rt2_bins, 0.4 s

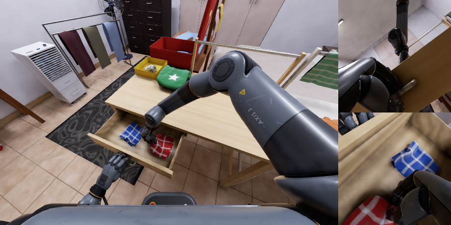R 431 95 682, -19 -34 -92, 34 86 -39, 11, tips 17 34 124, 25 61 124, 6 61 124, -14 60 121. L 312 219 701, 74 -36 -57, -52 23 -82, 22, tips 17 -27 124, 25 -66 125, 6 -66 125, -14 -66 121. Base. Head 0 50. Camera 127 0 1310, 64 0 -77, 0 -100 0

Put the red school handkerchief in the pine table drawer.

0 131 135 127 149 120 128 187 128 124 128 128 132 128 128 133 128 128 133 128 128 128 128 128 128 128 195 128 128 128 128 128 128 128 128 128 128 128 128 128 128 128 128 128
